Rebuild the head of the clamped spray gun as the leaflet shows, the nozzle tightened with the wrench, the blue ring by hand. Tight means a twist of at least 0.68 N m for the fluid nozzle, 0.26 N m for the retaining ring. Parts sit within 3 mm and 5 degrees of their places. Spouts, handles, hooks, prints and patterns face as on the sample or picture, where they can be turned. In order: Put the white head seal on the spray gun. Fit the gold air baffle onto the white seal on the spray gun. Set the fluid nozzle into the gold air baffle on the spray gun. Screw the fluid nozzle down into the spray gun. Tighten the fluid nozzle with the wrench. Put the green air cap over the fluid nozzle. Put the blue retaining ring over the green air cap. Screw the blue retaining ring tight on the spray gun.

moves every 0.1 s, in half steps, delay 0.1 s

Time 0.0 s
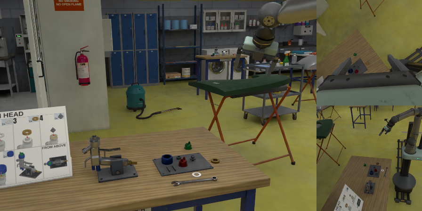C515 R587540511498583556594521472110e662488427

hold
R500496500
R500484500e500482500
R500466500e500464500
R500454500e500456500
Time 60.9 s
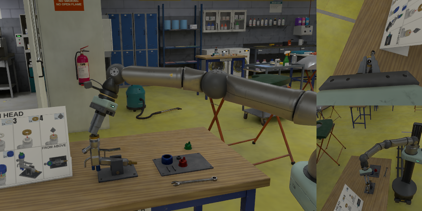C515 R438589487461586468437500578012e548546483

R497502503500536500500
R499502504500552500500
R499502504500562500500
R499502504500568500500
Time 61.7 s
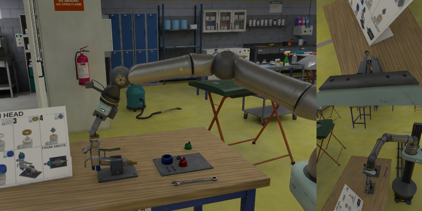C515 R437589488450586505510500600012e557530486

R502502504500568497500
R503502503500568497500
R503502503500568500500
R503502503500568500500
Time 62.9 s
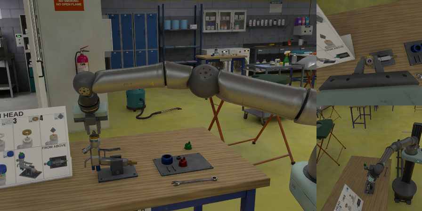C515 R439590490493586550599500515028e533538453

R500502500500496500500
R499500501499480501500
R497500500499460501500
R499498499500442500500
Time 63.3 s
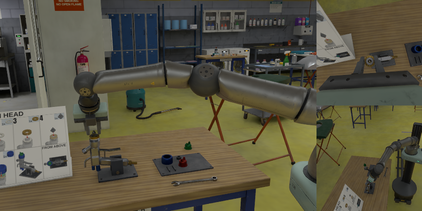C515 R438590490489586549598500521028e535535455

R496500496500428500500
R496500496499422499500
R497500497499422499500
R497500497499422501500
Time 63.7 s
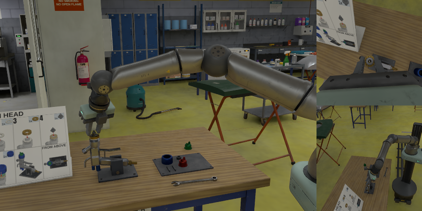C515 R438590489467587538575499567028e546524469

R497498497499422501500
R498500496499424501500
R497502495499424499500
R498500496500422500500
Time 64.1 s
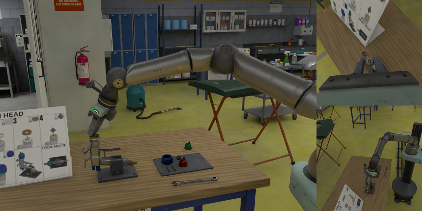C515 R437590488451587512524500597028e555526483

R500500497500422500500
R501500496500422500500
R501502496500424500500
R501502496500442500500
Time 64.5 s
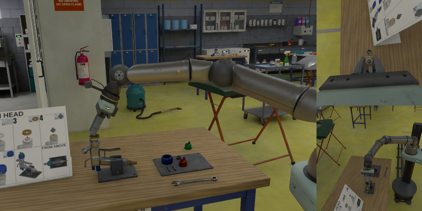C515 R437589488453587483466500594028e555539488

R501502496500462500482
R501500499500480500500
hold
hold
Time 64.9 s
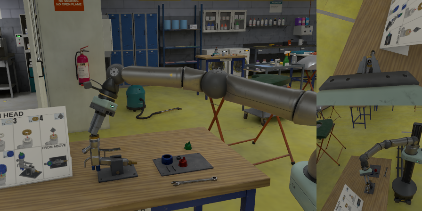C515 R438590487461587469438500578012e548546483

R499500501500504500500
R499500501500518500500
R497500503500536500500
R499500504501552501500
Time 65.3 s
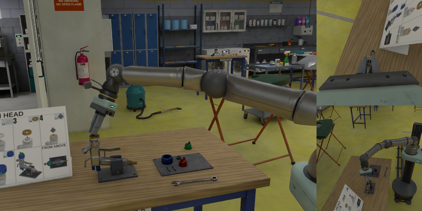C515 R437590487459587471442500582012e549545484

R499500504500562500500
R499500504500566500500
R500500506500568500500
R500500506499568499500e499452477
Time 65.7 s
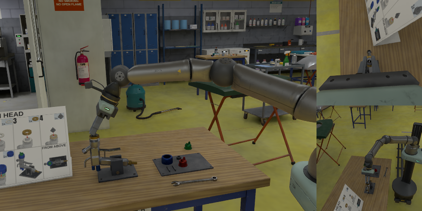C515 R437590488450586492483500599012e556535489

R502502504499568499500
R502502504500568500500
R502502504500568500500
R503502503499568499500
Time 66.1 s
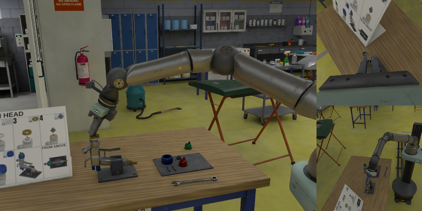C515 R437590489452586518535500594012e554525481

R503502503499568499500
R503502503499568499500
R503502503499570499500
R504502501500568500500
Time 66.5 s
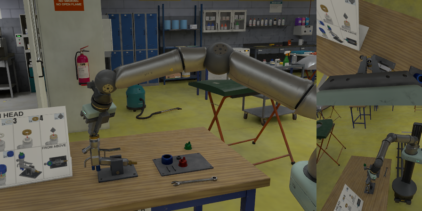C515 R438590490465586536573500569012e546524469

R503502500500564500500
R503502500499550499500
R501500499499534499500
R501500499500516500500
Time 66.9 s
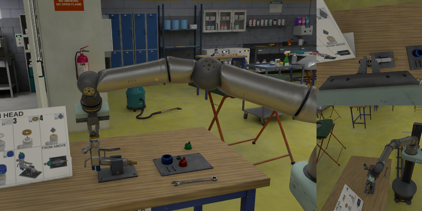C515 R439590490489587549598500522012e535534456

hold
hold
R499502499500500500516
hold
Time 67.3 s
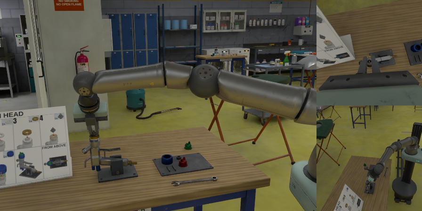C515 R439590490492586550599500515012e533538453

hold
hold
R500498500500498500500
R500500500500480500500
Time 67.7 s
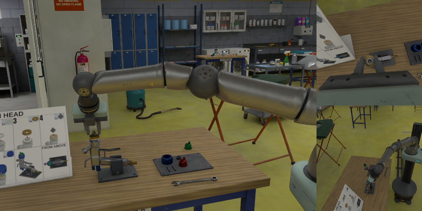C515 R439590490492586550599500515028e533538452

R497500500500460500500
R499498501499442499500
R496500496499428499500
R496500496499424501500
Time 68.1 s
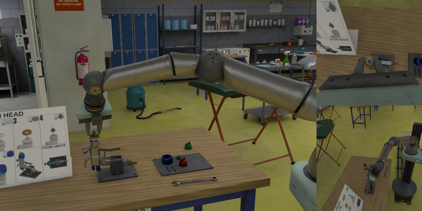C515 R438590490476587544588499548028e540528462

R497500497499422501500
R497500495497422500500
R498500496497422500500e541522568
R497500497500422500500
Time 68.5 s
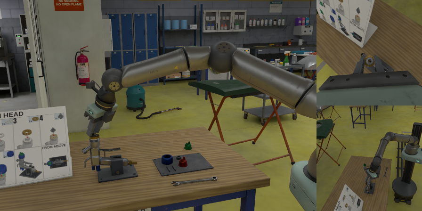C515 R437590489456587523545500589028e551523476

R497500497500424500500
R500500494499422501500
R501502496499422501500
R500502497500422500500
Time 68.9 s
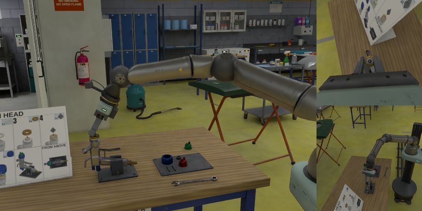C515 R437590488450587497495500600028e557533488

R500502494500426500500
R501502496500442500500
R501500499500462500482
R501500499500480500500
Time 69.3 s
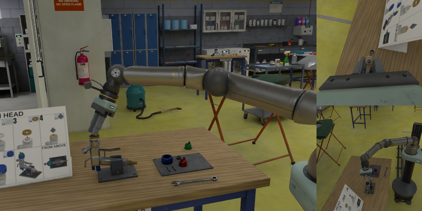C515 R437590487459587471442500582025e550545485

hold
hold
R499502501501504501500
R499502501501518501500
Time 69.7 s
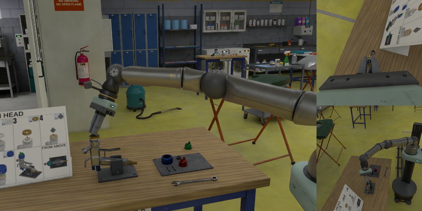C515 R438590487461586469438500578012e548546483

R497502503501534499500
R497502503501550499500
R499502504500564500500
R499502504500568500500
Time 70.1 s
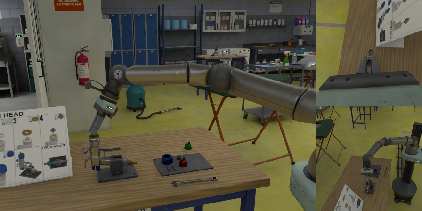C515 R437590487453587483465500594012e554541488

R499502504500568500500
R499502504499568499500
R502502504499568499500
R502502504500568500500
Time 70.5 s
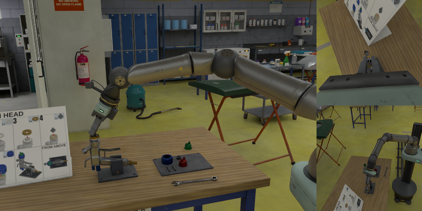C515 R437590488451587508516500599012e556529486

R502502504500568500500
R502502504499568499500
R503502503499568499500
R503502503499568499500
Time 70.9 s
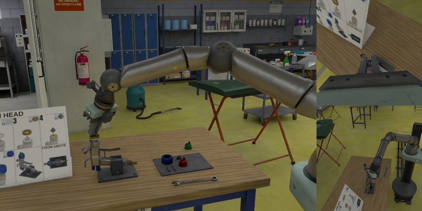C515 R437590489459586529558500581012e550523475

R503502503500568500500
R503502503500568500500
R501502501499564499500
R503500500499550499500
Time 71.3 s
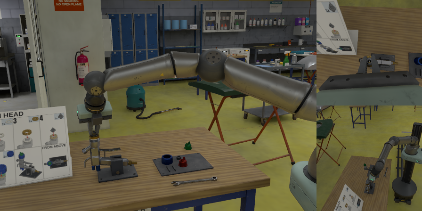C515 R438590490482587547593500536012e540528462

R501500499500534500516
R500500500500518500500
hold
R500502500
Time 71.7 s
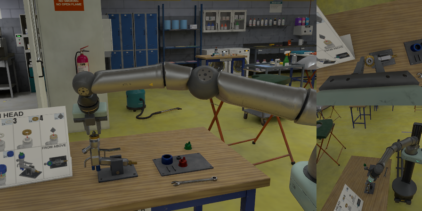C515 R439590490493587549599500515028e533538452

R500500500500496500500
R499500499500480500500
R497500500500460500500
R497498500499440501500
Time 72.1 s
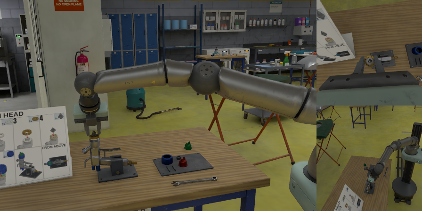C515 R438590490488587549597499525028e535535454

R497500497499428501500
R498500496500424500500e558462573
R497500495500422500500
R496500496497422500500
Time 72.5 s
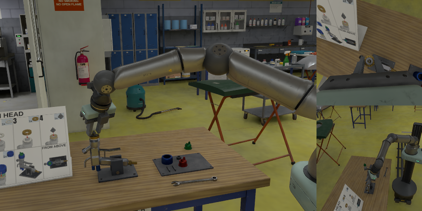C515 R438590489464587535570499572028e546524469

R497498497497422500500
R496500496499422501500
R498502496500422500500
R498500496500422500500
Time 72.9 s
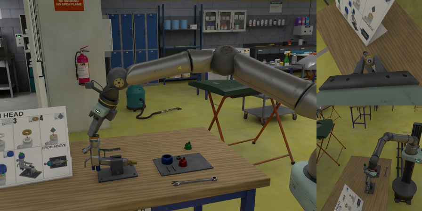C515 R437590488451587509517500599028e555526483

R500500497499422501500
R501502496500422500500
R501502496500426500500
R500502494500442500500
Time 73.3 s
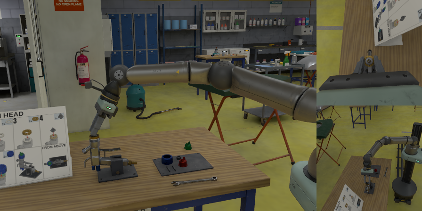C515 R437590488455587480459500591028e555539489

R501502499500462500482
R501500499500480500500
hold
hold
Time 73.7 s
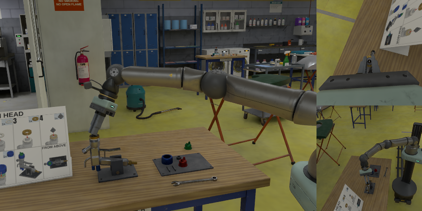C515 R438590487461587469438500578012e548546483

R499500501501504501500
R499500501500518500500
R497500503500536500500
R497500503500552500500
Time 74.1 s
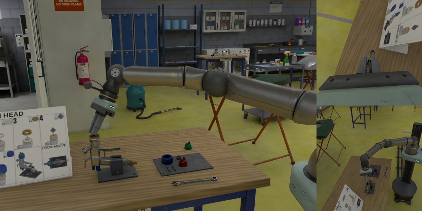C515 R437590487458587472445500584012e549545485

R499500504500562500500
R499500504500566500500
R499500504500568500500
R499502504500568500500
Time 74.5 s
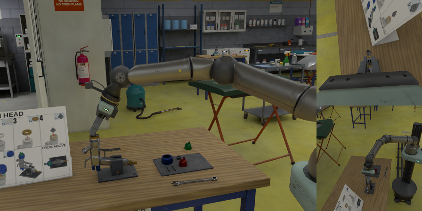C515 R437590488450586495490500599012e556535489

R502502504499568499500
R502502504499568499500
R502502504501568499500
R502502504500568500500
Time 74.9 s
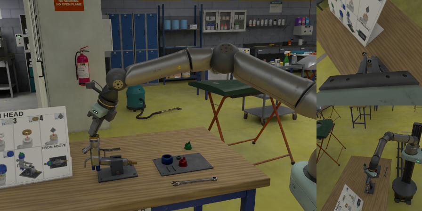C515 R437590489454586521541500591012e554524481

R503502503499568499500
R503502503499568499500
R503502503500568500500
R503502503500568500500
